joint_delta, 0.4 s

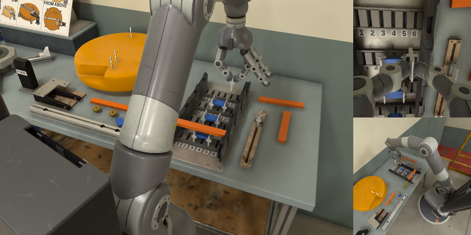R joints -10 28 2 80 -31 86 65, 655 96 141, 2 -9 -100, 24 -97 9, 2, tips 0 -14 176, 30 113 166, 0 11 178, -30 114 166. Torso joints 654. Base. Camera -173 -279 672, 62 47 -63, 60 -80 0

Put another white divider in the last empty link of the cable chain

R467591527420485489563498t500503499i500506495m500495498r500505496 B500500500
